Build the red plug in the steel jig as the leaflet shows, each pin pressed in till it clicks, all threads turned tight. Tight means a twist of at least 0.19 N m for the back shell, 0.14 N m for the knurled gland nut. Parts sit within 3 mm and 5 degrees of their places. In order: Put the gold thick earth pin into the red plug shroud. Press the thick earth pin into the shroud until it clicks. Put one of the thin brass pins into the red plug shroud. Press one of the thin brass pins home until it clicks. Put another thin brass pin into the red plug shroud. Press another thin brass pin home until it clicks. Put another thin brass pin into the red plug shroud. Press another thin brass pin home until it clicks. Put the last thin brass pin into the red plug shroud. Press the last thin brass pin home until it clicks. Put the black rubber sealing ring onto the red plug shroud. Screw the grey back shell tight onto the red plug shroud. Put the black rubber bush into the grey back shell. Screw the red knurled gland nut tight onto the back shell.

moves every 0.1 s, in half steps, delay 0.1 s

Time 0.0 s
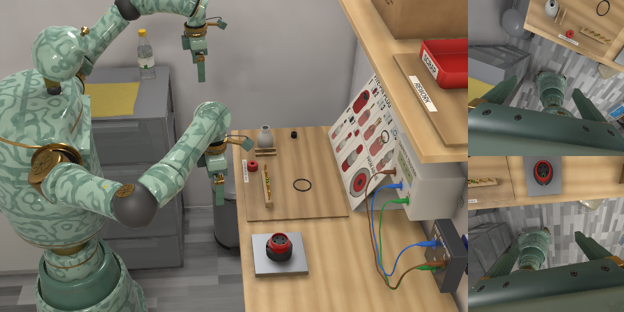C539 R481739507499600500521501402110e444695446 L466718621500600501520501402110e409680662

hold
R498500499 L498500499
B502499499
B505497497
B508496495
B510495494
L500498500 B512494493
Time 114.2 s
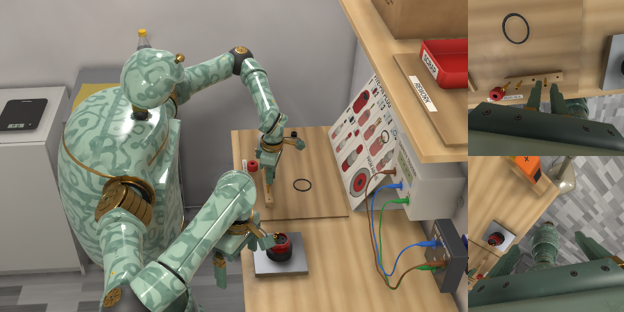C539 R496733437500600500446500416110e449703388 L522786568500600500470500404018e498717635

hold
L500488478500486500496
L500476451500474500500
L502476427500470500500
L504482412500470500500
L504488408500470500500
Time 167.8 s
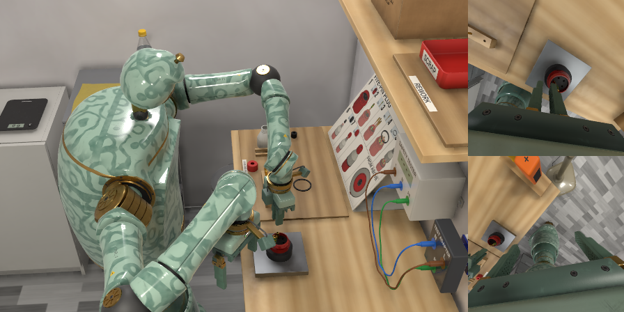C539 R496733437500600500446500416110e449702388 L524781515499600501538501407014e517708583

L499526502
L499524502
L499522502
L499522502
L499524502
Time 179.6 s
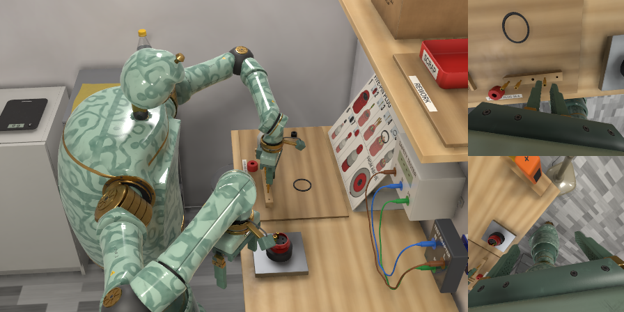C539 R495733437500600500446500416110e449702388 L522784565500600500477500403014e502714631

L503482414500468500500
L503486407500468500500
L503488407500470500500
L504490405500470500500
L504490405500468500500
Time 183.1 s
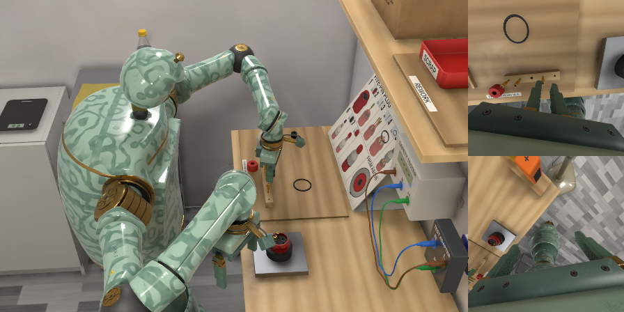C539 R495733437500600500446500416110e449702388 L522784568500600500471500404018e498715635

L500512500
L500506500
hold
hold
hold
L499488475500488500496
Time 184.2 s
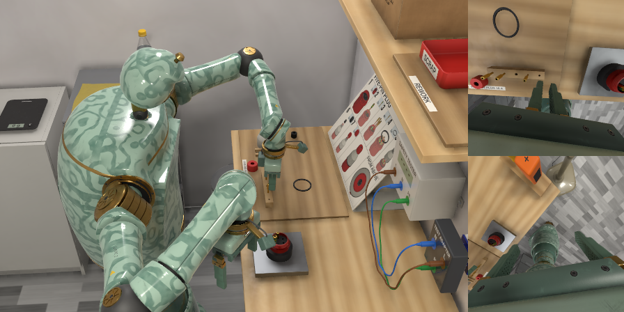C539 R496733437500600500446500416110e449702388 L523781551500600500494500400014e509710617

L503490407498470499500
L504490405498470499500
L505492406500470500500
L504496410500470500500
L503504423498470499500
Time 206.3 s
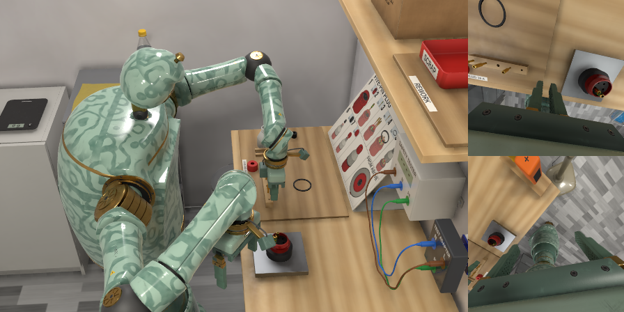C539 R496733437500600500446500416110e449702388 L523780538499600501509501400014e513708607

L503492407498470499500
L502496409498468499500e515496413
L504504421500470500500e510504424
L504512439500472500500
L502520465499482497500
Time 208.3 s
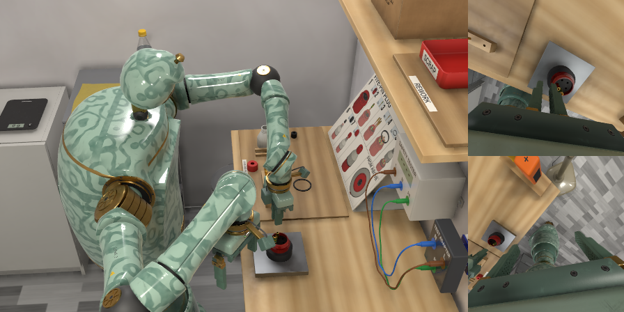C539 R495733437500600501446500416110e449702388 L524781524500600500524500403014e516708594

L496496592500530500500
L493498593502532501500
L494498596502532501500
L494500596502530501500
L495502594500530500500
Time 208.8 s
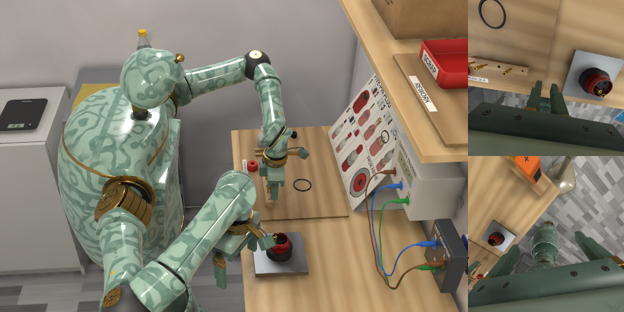C539 R496733437500600501446500416110e449702388 L523780549500600500496500400018e509709618

L496504592500532500500
L496510579502532501500
L496518561502528501500
L498520535502518501500
L498518513
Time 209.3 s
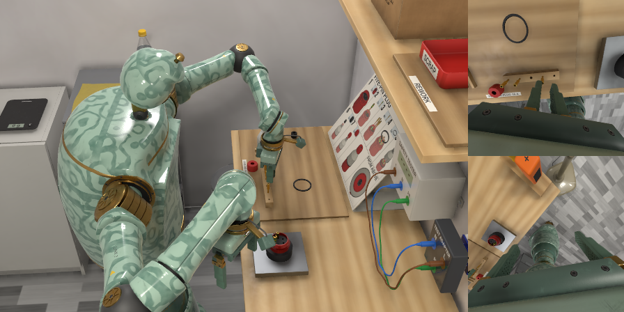C539 R496733437500600501446500416110e449702388 L522784568500600500470500404018e499714634

L499512502
L500506500
L500502500
hold
hold
L499488475500486500496
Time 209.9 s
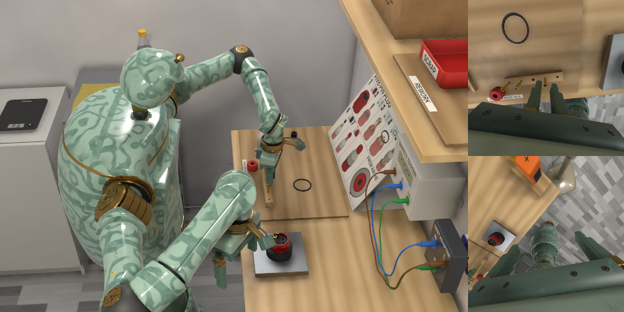C539 R496733437500600500446500416110e449702388 L522786568499600500470500404018e499715634

L501478449500474500500e529488465
L503476428501470498500
L503482414500470500500
L504486408500468500500
L503490407500468500500
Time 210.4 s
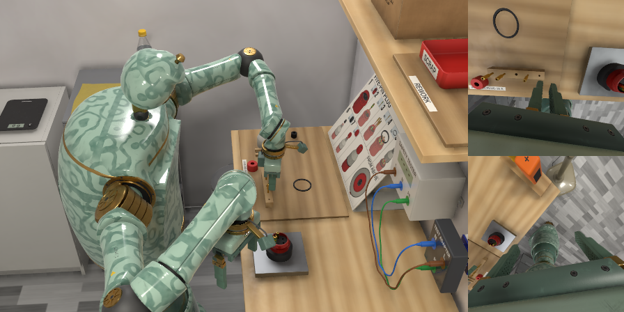C539 R496733437500600500446500416110e449703388 L523781551500600500494500400014e509710617

L503490407498470499500
L503490407498470499500
L504492408500470500500
L504496408500470500500
L503504420498470499500
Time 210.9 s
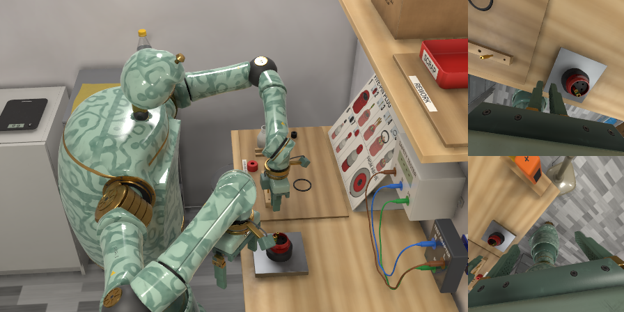C539 R496733437500600500446500416110e449703388 L524779526499600501523501403014e516706592

L502512438498472499500
L501520467498482499500
L501526489
L500526500
L499524502
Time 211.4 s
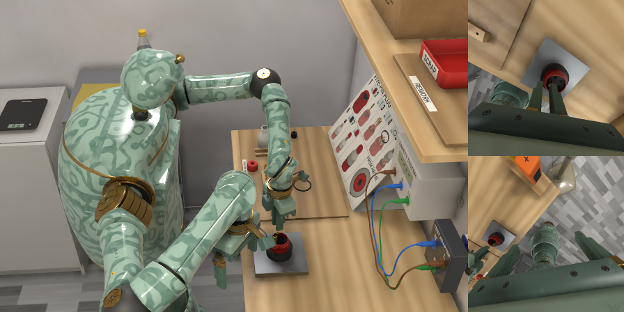C539 R496733437500600500446500416110e449703388 L525784515500600500539500408014e517709583

L499522502
L499522502
L499524502
hold
hold
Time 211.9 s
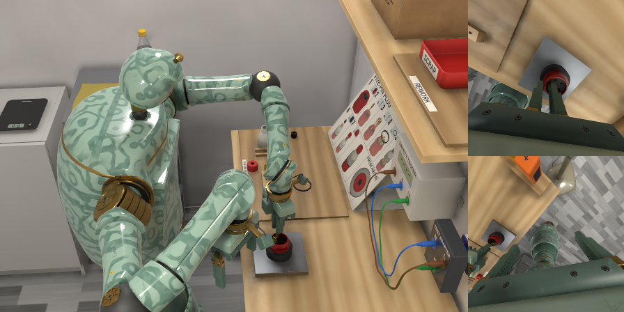C539 R495733437500600500446500416110e449703388 L524786515501600499539499408013e517710584

hold
L499504502e500508500
L499486506504502502500
L498474526502512501500
L495472549500524500500
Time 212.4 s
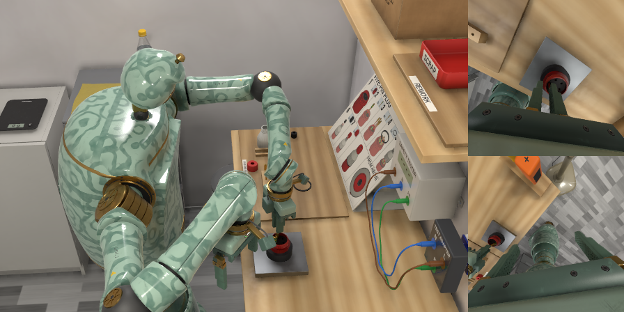C539 R496733437500600501446500416110e449702388 L525783517500600500535500406014e517709586

L496482574500530500500
L496490588500532500504
L495494594500532500500
L495496594502532501500
L495498594502530501500
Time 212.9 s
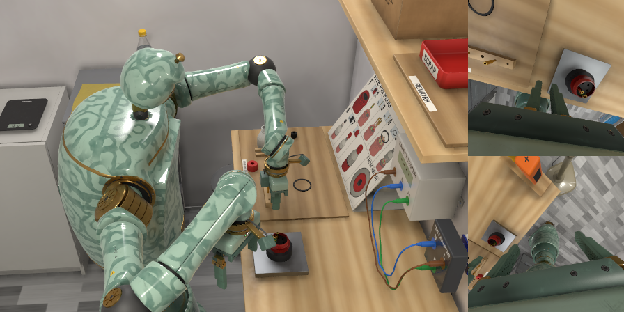C539 R496733437500600501446500416110e449702388 L523780539500600500507500400018e513709609

L494500596502530501500
L494502596500530500500
L496506592500532500500
L497512580502532501500
L498518562502528501500
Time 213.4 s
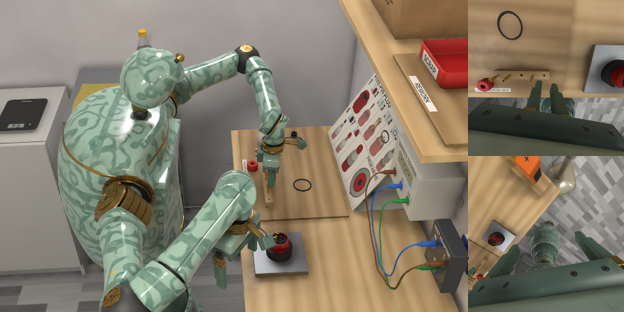C539 R495733437500600501446500416110e449702388 L522782564500600500478500402018e501712631

L496520534500518500500
L498518513
L500512500
hold
hold
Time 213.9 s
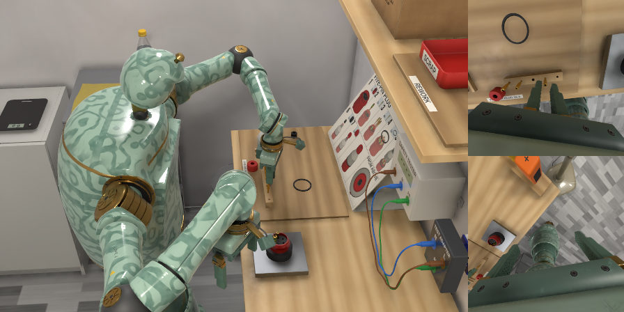C539 R496733437500600500446500416110e449702388 L522786568500600499470499405018e498715635

L499500502
hold
hold
L501488476502486501496
L501478449502474501500
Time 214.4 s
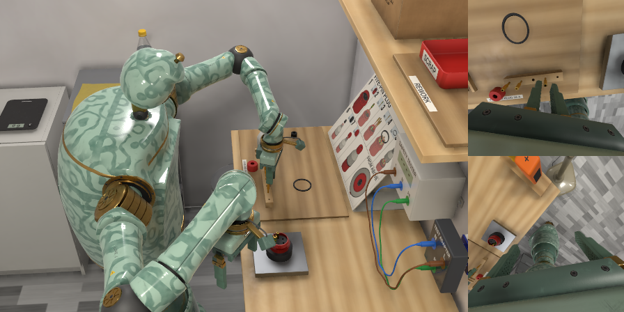C539 R495733437500600500446500416110e449702388 L522785566499600500474500403014e500715633

L503476428501470498500
L503482414500468500500
L504486408500468500500
L503488407500470500500
L503490407498470499500e532492415
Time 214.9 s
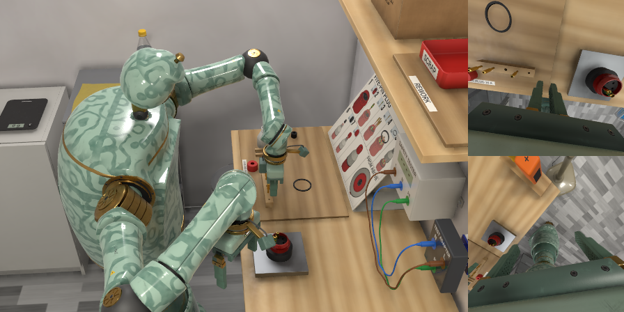C539 R496733437500600500446500416110e449702388 L523780543500600501503501400014e511708612

L503492407498470499500
L503494407498470499500
L504494408500470500500
L503502420500470500500
L502512438498472499500
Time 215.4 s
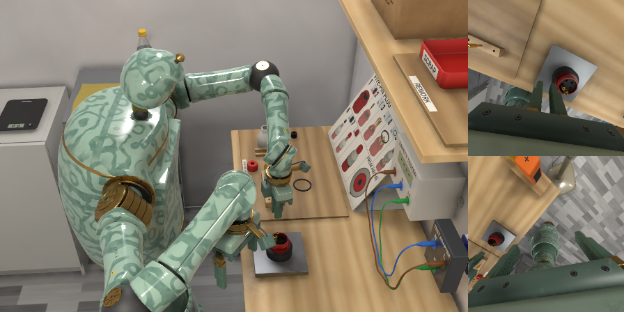C539 R496733437500600500446500416110e449702388 L524779519499600501531501405014e516706588

L501522467498482499500
L501526489
L500526500
L499524502
L499522502
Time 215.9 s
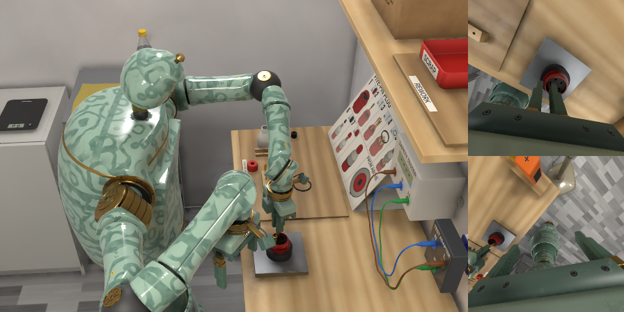C539 R496733437500600500446500416110e449703388 L524786515500600500539500408013e517710583

L499522502
L499524502
hold
hold
hold
L499504502
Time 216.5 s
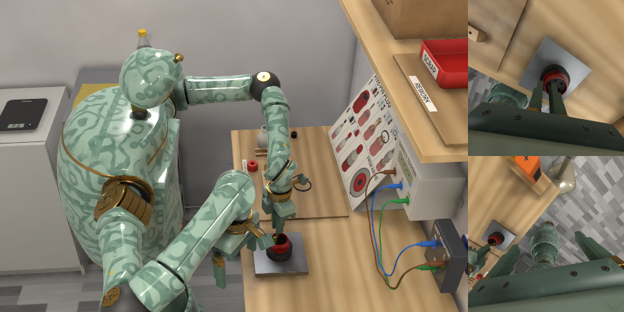C539 R495733437500600500446500416110e449703388 L524786515500600499539499408013e517710584

L499486506502502501500
L499476524502514501500
L497472550500524500500
L494480573500530500500
L495490589500532500504
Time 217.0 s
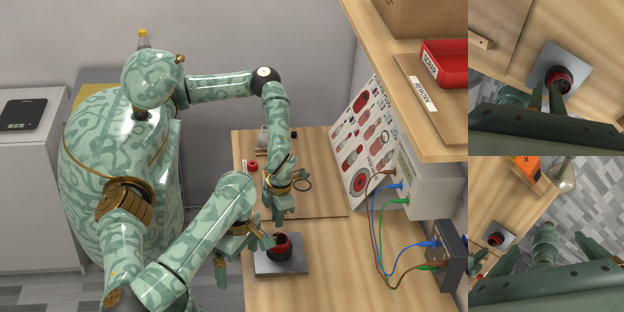C539 R495733437500600501446500416110e449703388 L524781522500600499527499404014e516707594

L495496594502532501500e481510594
L495498594502530501500
L495498594500530500500
L496500597500532500500
L496502597502532501500
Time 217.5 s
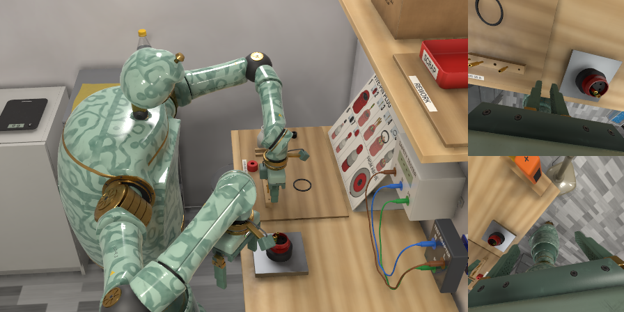C539 R495733437500600501446500416110e449702388 L523780547500600499498499400018e508710619

L496504592502530501500
L495510580500530500500
L495518563500528500500
L498520535503518499500
L499518511
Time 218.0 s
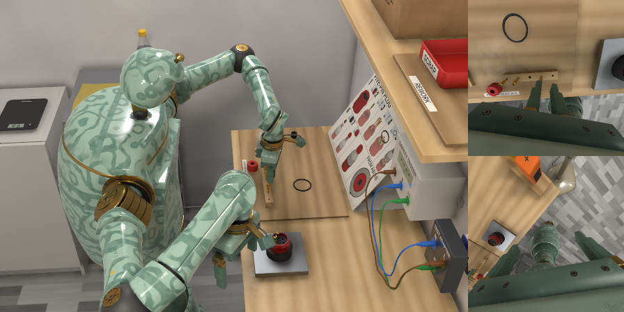C539 R495733437500600501446500416110e449702388 L522783568500600499472499404018e498715635

L500512500
L500506500
hold
hold
hold
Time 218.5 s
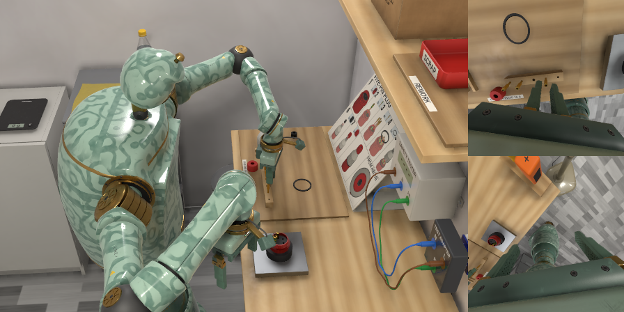C539 R496733437500600500446500416110e449702388 L522786568500600500471500404018e498715635

L499488475500488500496
L501478449500474500500
L503478428500470500500
L503482414500470500500
L504486408500468500500
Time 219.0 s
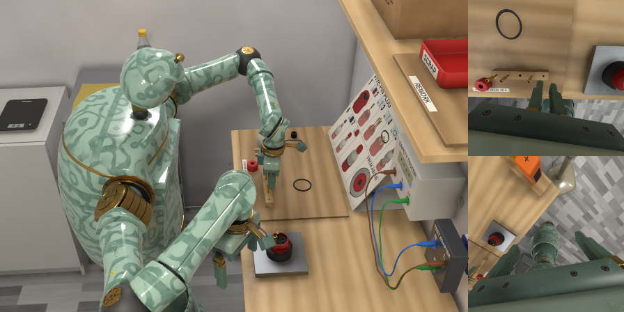C539 R496733437500600500446500416110e449702388 L523782554500600501491501400014e507711622

L504488405500468500500
L504490405498470499500
L503490407498470499500
L503492407498470499500
L504496408498470499500
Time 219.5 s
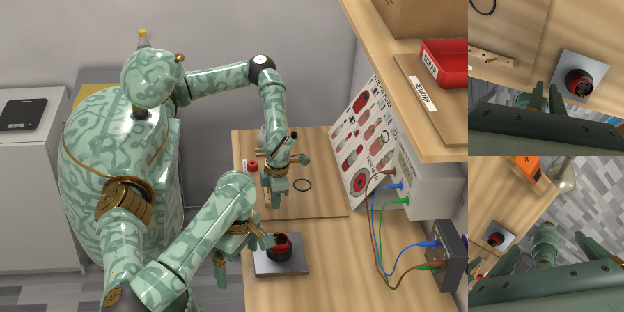C539 R496733437500600500446500416110e449702388 L524779528500600501520501402014e515706597

L504504421500470500500e510504424
L502512438500472500500
L501522467498482499500
L500526491
L500526500
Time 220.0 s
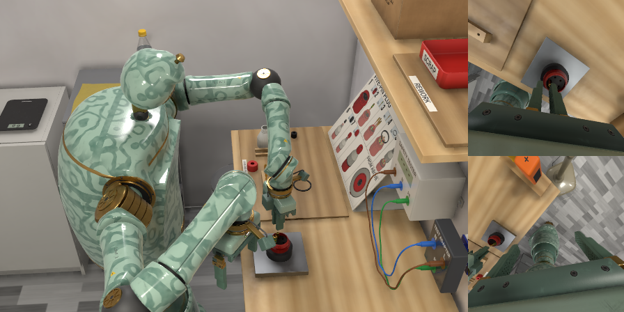C539 R496733437500600500446500416110e449703388 L524783515500600500539500408014e517708584

L499524502
L500522500
L499522502
L499524502
hold
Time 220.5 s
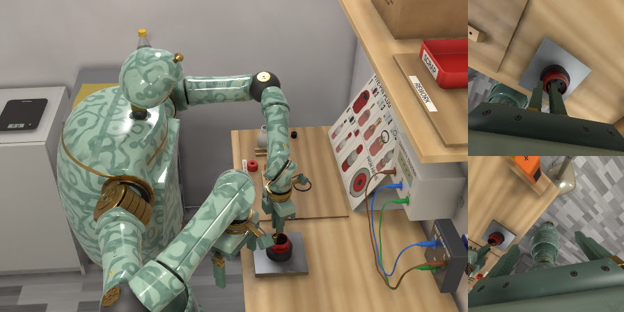C539 R495733437500600500446500416110e449702388 L525786515501600499539499408013e517710584

hold
hold
L499504502
L497486505504502502500
L499474524502512501500
L497472550500524500500
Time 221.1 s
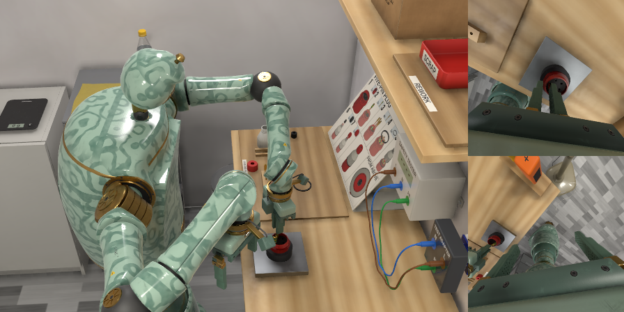C539 R496733437500600501446500416110e449703388 L525784515500600500537500407014e517708586

L494482573500530500500
L495490589500532500504
L495494594500532500500
L494498596502532501500
L495500594502530501500
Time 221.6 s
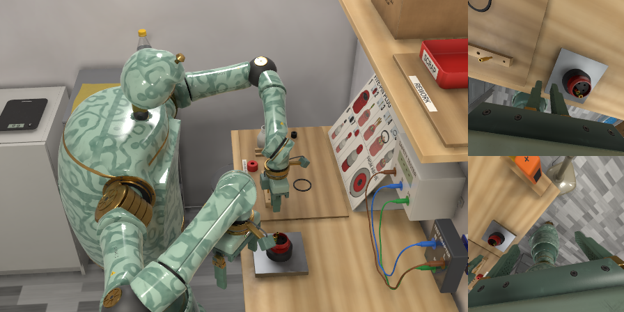C539 R496733437500600501446500416110e449703388 L523780537501600499510499400018e513708609

L495500594502530501500
L494502596502532501500
L495504594500532500500
L496512579500530500500
L498518562502528501500
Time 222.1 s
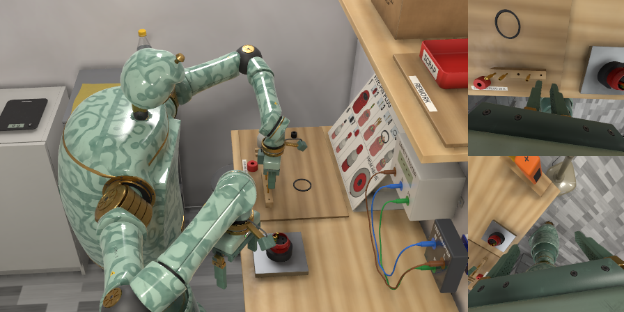C539 R496733437500600501446500416110e449703388 L522781562500600499481499402018e501712631

L498520535502518501500
L499518511
L499512502
L500506500
hold
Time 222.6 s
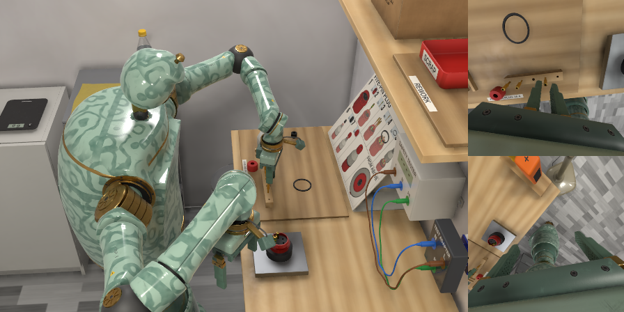C539 R496733437500600500446500416110e449703388 L522786568500600500471500404018e499715635

hold
hold
L500488478500488500496
L500478451500474500500
L503476428500470500500
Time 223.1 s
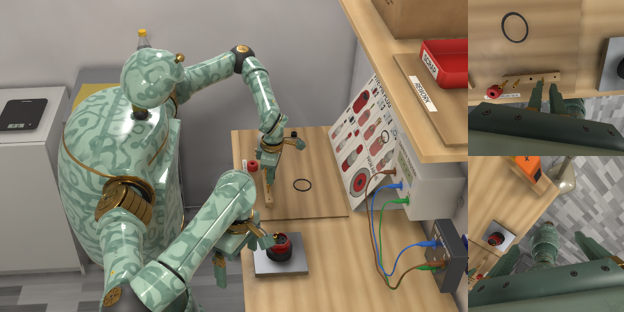C539 R496733437500600500446500416110e449703388 L522784563500600500480500402014e502713630

L504482412500470500500e546486427
L504486405500468500500
L503490407500468500500
L503490407500470500500
L504490405500470500500
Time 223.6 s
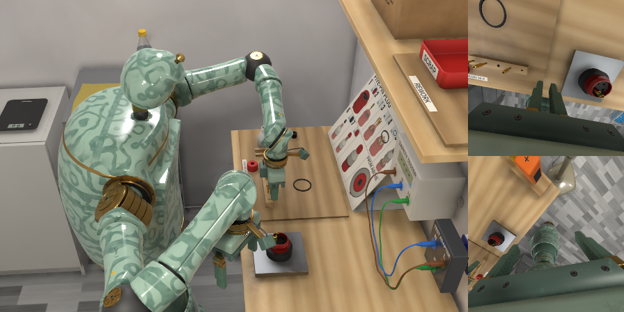C539 R496733437500600500446500416110e449703388 L523780539499600501509501400014e513708608

L504492405498470499500
L504496410498470499500
L503504420498468499500
L502512438498470499500
L502520465498482499500
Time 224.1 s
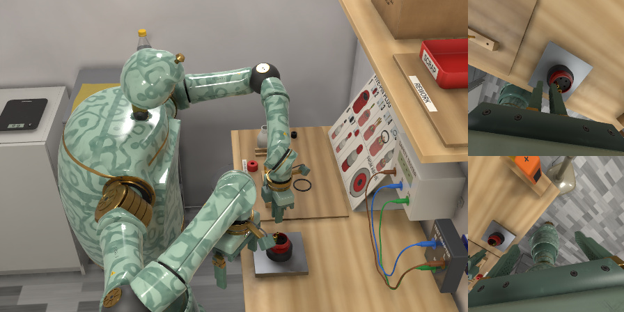C539 R496733437500600500446500416110e449703388 L524780516500600500537501407014e516706585

L501526489
L502526501
L499524502
L499522502
L499522502
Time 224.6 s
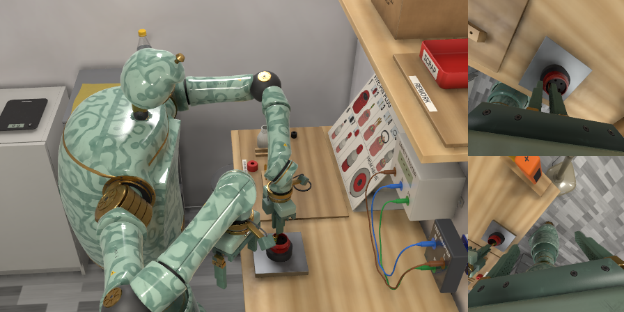C539 R495733437500600500446500416110e449703388 L525786515500600499539499408014e517710583

L499524502
hold
hold
hold
L499504502
L497486505504502502500
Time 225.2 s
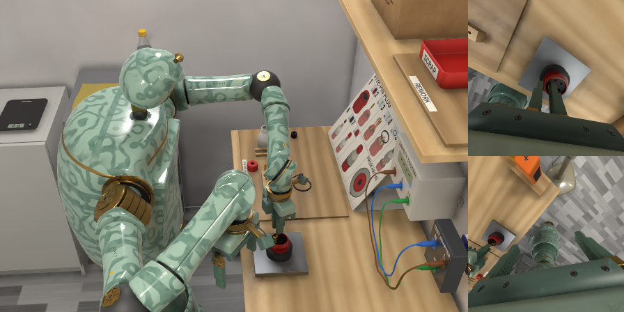C539 R495733437500600500446500416110e449703388 L525786515501600499539499408014e517710584

L498476526502514501500e498490526
L497472550500526500500e496492552
L494482573500530500500e493500571
L496490588502530501504
L495494594502530501500
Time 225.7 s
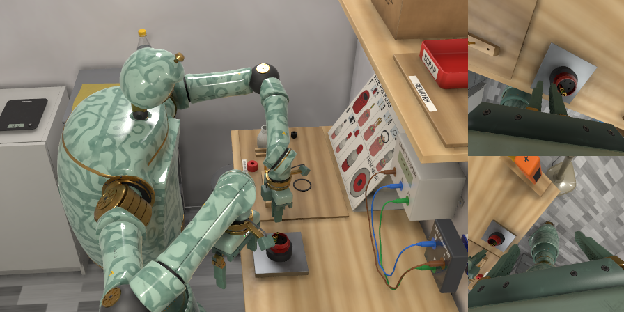C539 R495733437500600501446500416110e449702388 L524781527500600500522500402014e515708599

L495496594500532500500
L495498594500532500500
L494500596500530500500
L496502597502530501500
L496504592502532501500
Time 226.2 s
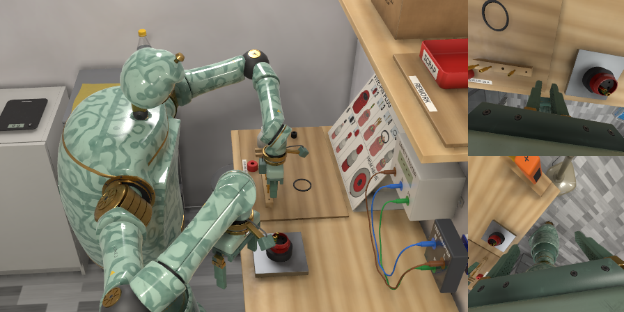C539 R496733437500600501446500416110e449702388 L523781552500600499493499400018e506711624

L496510579500532500500
L496516561500528500500
L498520535502518501500
L499518511
L500512500
